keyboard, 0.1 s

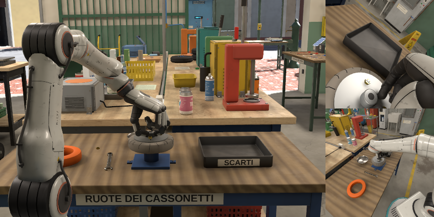R -48 414 1335, 4 100 0, 100 -4 8, 3, tips 24 49 155, 25 84 157, 9 62 105, -14 57 94, -30 55 85. Base. Camera 523, 0 22 97, 100 2 0

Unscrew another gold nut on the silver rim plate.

> a1 r1 s9 x1 index 1 0 -1
